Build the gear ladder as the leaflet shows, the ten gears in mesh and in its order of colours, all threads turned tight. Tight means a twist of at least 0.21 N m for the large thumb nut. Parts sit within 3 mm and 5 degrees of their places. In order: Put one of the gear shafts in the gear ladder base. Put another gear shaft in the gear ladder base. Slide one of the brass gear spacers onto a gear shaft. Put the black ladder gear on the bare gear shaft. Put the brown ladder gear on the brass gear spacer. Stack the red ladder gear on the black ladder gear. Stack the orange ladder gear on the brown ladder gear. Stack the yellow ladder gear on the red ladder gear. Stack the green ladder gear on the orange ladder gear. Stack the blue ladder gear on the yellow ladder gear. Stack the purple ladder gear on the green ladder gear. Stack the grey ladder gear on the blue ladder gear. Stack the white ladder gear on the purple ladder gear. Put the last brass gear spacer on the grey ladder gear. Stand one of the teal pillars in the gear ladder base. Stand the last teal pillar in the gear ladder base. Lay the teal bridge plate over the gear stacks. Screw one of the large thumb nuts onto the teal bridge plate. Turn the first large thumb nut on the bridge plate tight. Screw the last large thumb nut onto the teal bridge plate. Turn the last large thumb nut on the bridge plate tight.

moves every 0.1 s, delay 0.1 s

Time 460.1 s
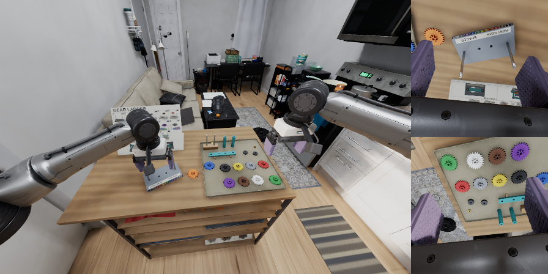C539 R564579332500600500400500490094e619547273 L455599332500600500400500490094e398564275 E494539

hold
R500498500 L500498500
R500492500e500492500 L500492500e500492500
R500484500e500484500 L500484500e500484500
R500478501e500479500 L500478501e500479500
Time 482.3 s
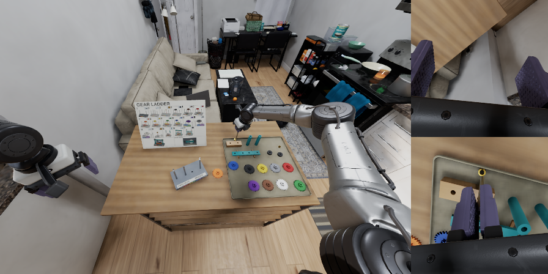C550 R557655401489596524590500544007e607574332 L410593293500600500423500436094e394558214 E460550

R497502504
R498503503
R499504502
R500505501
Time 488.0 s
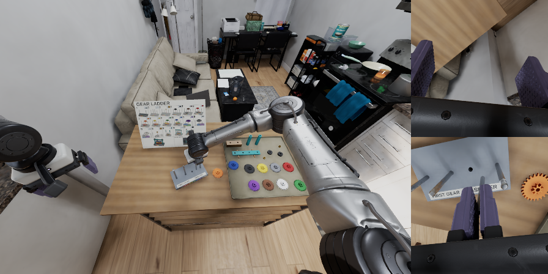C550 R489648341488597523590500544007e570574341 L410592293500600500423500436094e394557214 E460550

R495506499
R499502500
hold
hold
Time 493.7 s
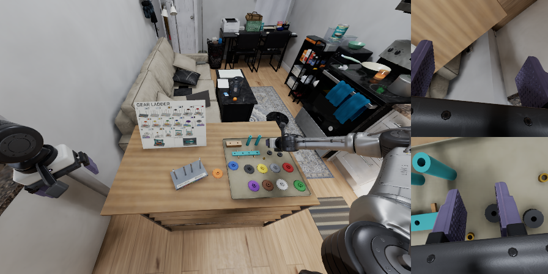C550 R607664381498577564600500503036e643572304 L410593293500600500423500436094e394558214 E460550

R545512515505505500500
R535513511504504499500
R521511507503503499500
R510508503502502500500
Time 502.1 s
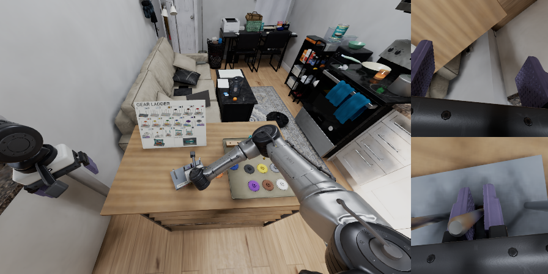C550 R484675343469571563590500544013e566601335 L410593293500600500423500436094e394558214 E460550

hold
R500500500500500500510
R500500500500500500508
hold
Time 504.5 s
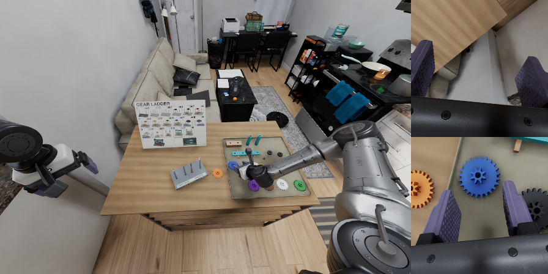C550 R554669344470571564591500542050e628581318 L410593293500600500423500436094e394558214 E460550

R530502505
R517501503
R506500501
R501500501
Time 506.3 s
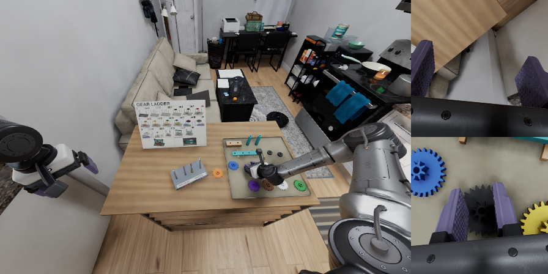C550 R568677349471571564591500542031e632580315 L410593293500600500423500436094e394558214 E460550

hold
hold
hold
R499499500
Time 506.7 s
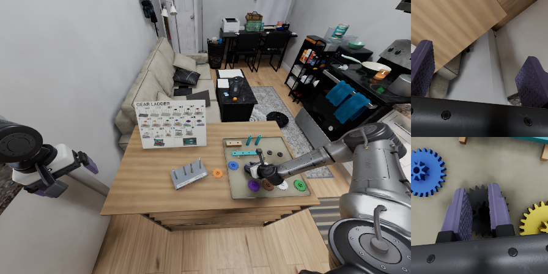C550 R568677349471571564591500542021e632580315 L410593293500600500423500436094e394558214 E460550

R498493500
R495485499
R482481496
R466481492
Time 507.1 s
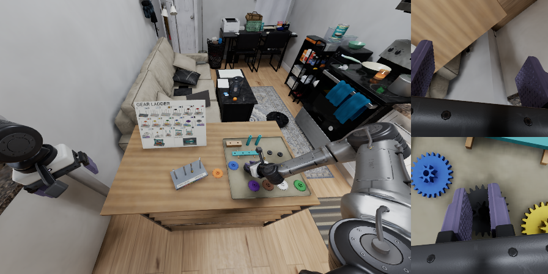C550 R566673348471571564591500542021e633579314 L410593293500600500423500436094e394558214 E460550

R454482489e479507517
R450484489
R450485489
R450486488
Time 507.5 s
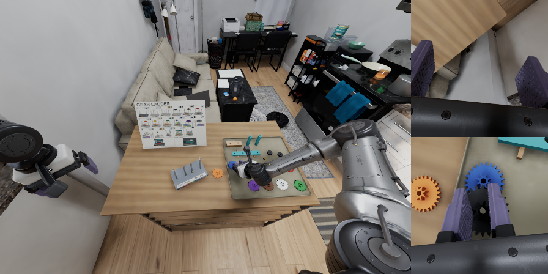C550 R546665344471571564591500542021e625581320 L410593293500600500423500436094e394558214 E460550

R450485488500499500500
R449484488e456510521
R449485488e453507521
R449485488
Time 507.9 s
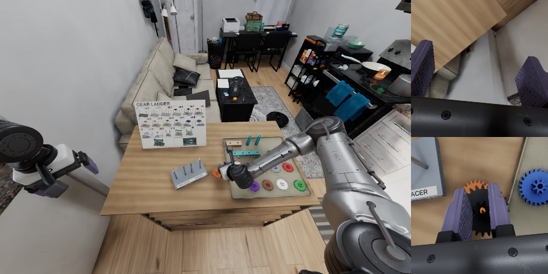C550 R524659339470571564591500542021e609586329 L410593293500600500423500436094e394558214 E460550

R450485488
R451486488500499500500
R450485488
R450485488
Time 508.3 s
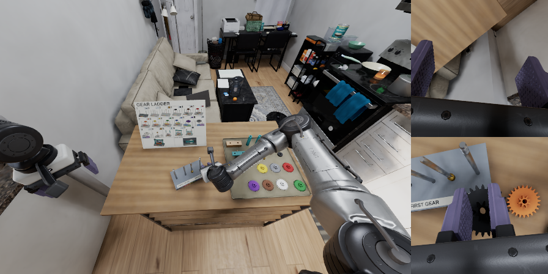C550 R502653334470571563590500543021e588590336 L410593293500600500423500436094e394558214 E460550

R453486489
R458488490e457498502
R470491493
R482494496
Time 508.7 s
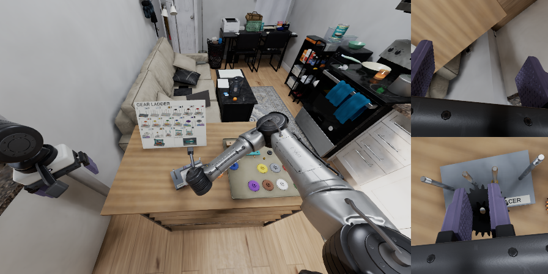C550 R483647329470571563590500543021e567590338 L410593293500600500423500436094e394558214 E460550

R493498498
hold
R500500500
hold
R500500502
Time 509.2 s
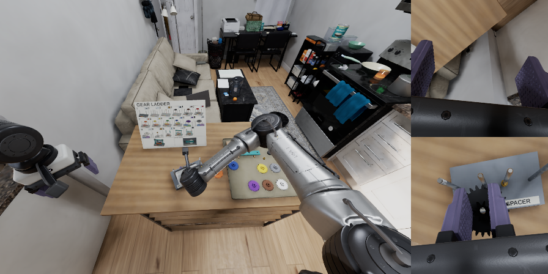C550 R480646328470571563590500543021e562590338 L410593293500600500423500436094e394558214 E460550

R497500508
R493500516500499500500
R489500523
R489502525501500501500
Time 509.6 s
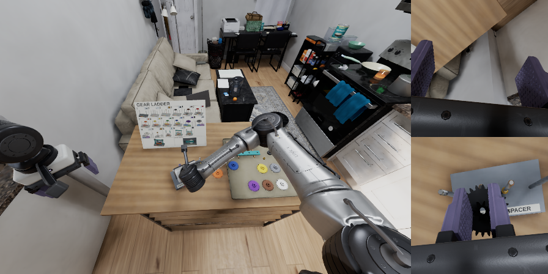C550 R478646333469571563590500544021e562590338 L410593293500600500423500436094e394558214 E460550

R492505516501500501500
R497507506
R500507501
R500505500
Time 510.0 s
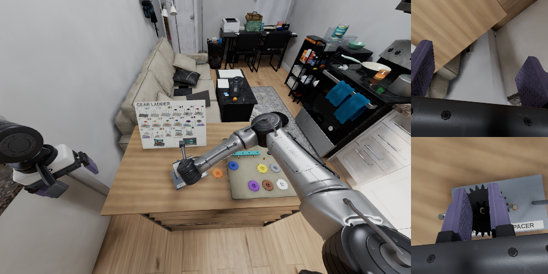C550 R475648339469570564590500544021e562590338 L410593293500600500423500436094e394558214 E460550

hold
R500501500
hold
hold
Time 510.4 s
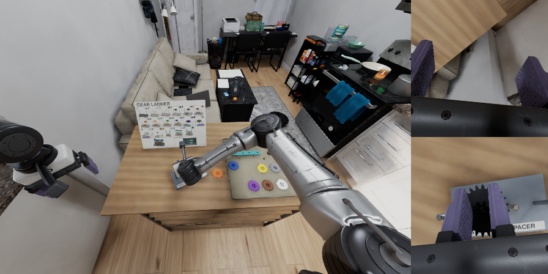C550 R475649339469570564590500544021e561591338 L410593293500600500423500436094e394558214 E460550

R500508499
R500518499
R500527499
R500531500
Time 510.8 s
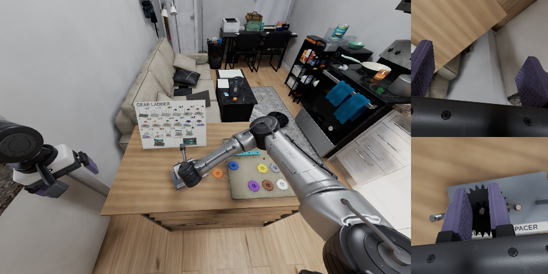C550 R475655339469570564590500544021e561593337 L410593293500600500423500436094e394558214 E460550

R500533500
R500531499
R500524499
R500517500
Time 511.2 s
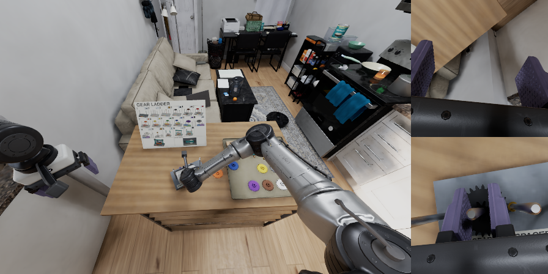C550 R475668339469571564590500544021e559600335 L410593293500600500423500436094e394558214 E460550

R500512501
R501509500e496502499
R500505499
hold
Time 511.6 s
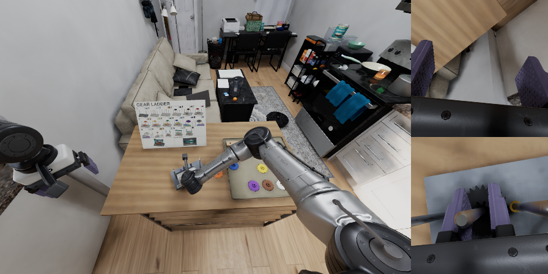C550 R475673339469570564590500544021e558603334 L410593293500600500423500436094e394558214 E460550

hold
hold
R500500500500500500510
hold
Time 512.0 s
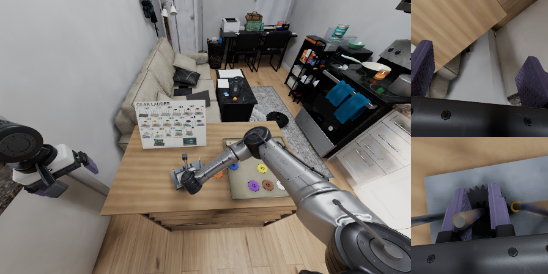C550 R475673339469570564590500544021e558603334 L410593293500600500423500436094e394558214 E460550

hold
hold
hold
hold
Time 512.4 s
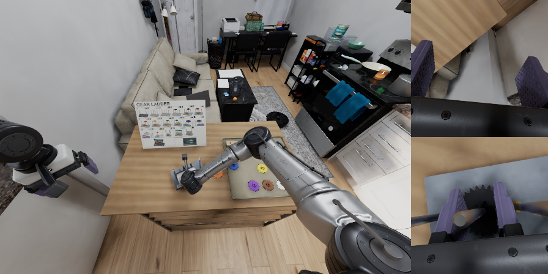C550 R475673339469570564590500544031e558603334 L410593293500600500423500436094e394558214 E460550

R502496497
R505490492
R507484487
R509480482
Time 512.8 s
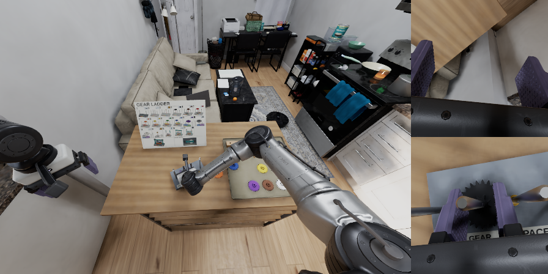C550 R476670336469570564590500544031e559602334 L410593293500600500423500436094e394558214 E460550

R514481482
R523487487
R535494492500501499519
R546500495
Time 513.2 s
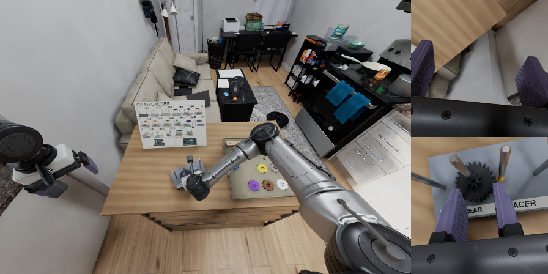C550 R482664330469570564590500544031e564599335 L410593293500600500423500436094e394558214 E460550

R550503497
R552504498
R552504498
R552503498
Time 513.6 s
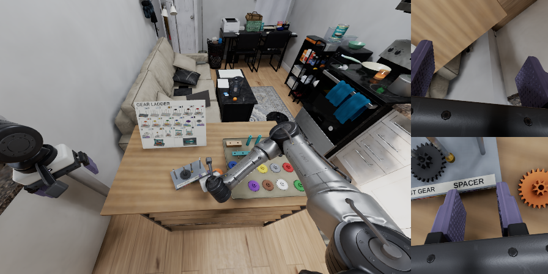C550 R506664328470571564590500543042e582598335 L410593293500600500423500436094e394558214 E460550

R552503497e547488490
R552504497e546486488
R551504498500501500500
R551503498
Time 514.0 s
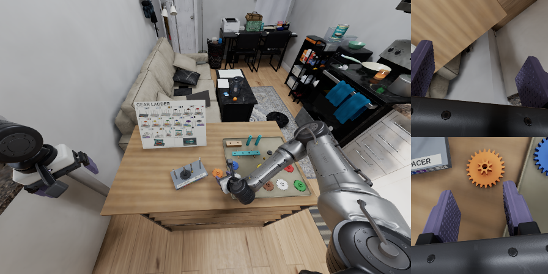C550 R529666327470571564590500543050e604593330 L410593293500600500423500436094e394558214 E460550

R552503498
R552504498
R552504498
R552503497
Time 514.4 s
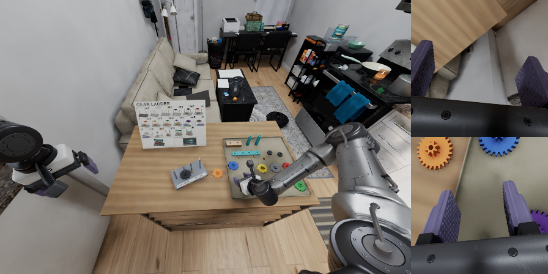C550 R552667326470571564590500543050e624585321 L410593293500600500423500436094e394558214 E460550

R552503497500501500500
R551504498
R550504498
R545503498
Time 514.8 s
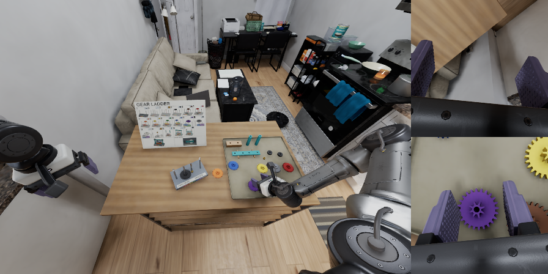C550 R572668324471571564591500542050e639575309 L410593293500600500423500436094e394558214 E460550

R536502499
R524501499
R513501499
hold
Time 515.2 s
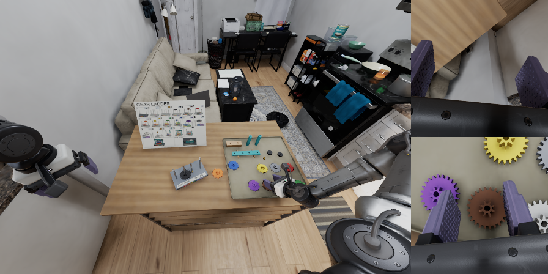C550 R588669323471571564591500542050e645568301 L410593293500600500423500436094e394558214 E460550

hold
R500500501
hold
R500501501500502500481
R500503501500504500500
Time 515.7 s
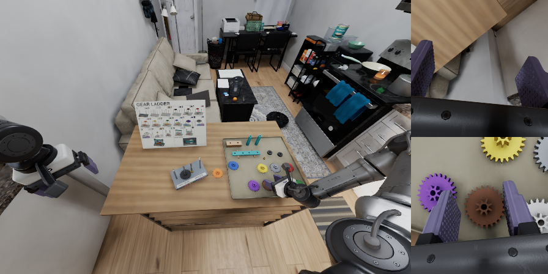C550 R589669324471571564591500542050e645567300 L410593293500600500423500436094e394558214 E460550

R500506502500506500500
R500509503500508500500
R500510503500508500500
R500511501500506500500
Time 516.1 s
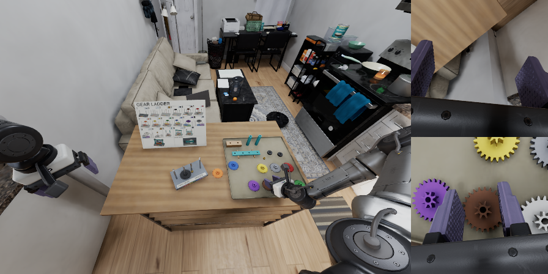C550 R589672325477571567595500532036e643570303 L410593293500600500423500436094e394558214 E460550

R500510500
R500509500499501500500
R500507500
R500503500500500500500
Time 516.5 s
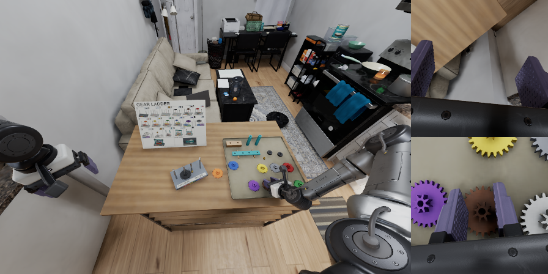C550 R589677325480571567596500528031e640575307 L410593293500600500423500436094e394558214 E460550

R500501500
hold
R500500500500500500469
hold
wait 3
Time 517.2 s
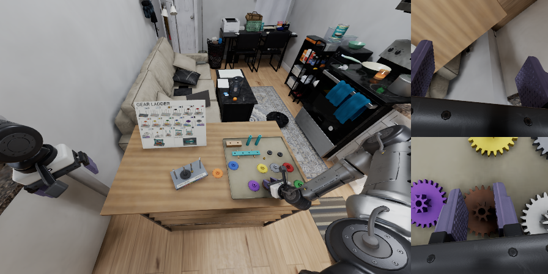C550 R589677325480571568596500528030e640575307 L410593293500600500423500436094e394558214 E460550

hold
hold
hold
R500495500
R500487500
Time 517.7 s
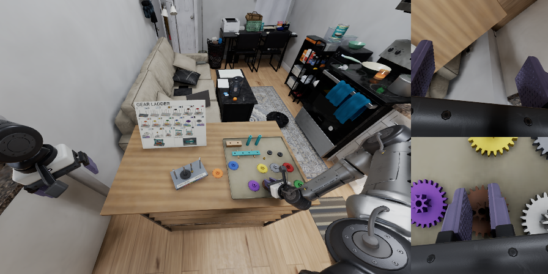C550 R589677325480571568596500528021e640575307 L410593293500600500423500436094e394558214 E460550

R500481500
R499480501
R489481501
R475484502
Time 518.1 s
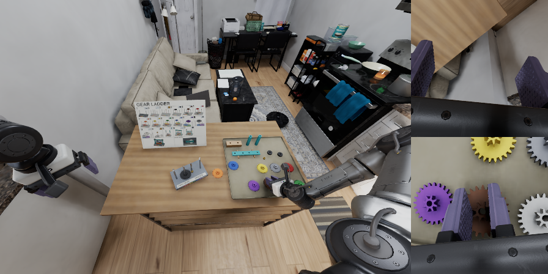C550 R589670325480571568596500528021e643570303 L410593293500600500423500436094e394558214 E460550

R462486503
R453487504500499500500
R449487504
R449488504
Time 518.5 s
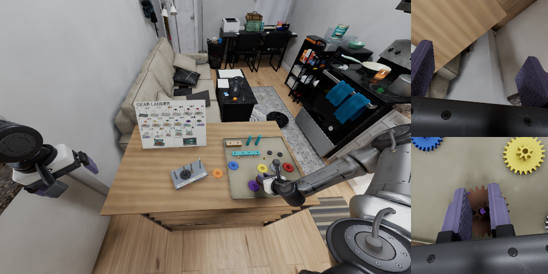C550 R577664326480571567596500529021e640573307 L410593293500600500423500436094e394558214 E460550

R448489504
R448490504500499500500
R449489504
R450489504
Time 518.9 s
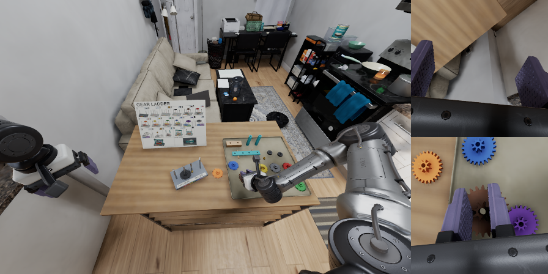C550 R551659328479571567595500530021e627583318 L410593293500600500423500436094e394558214 E460550

R449489504
R448489504
R448489504501499501500
R449489503
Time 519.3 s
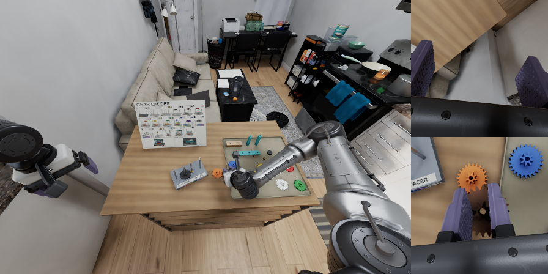C550 R529654330479571567595500530021e608591329 L410593293500600500423500436094e394558214 E460550

R450489504500499500500
R449489504
R450489504
R455490503
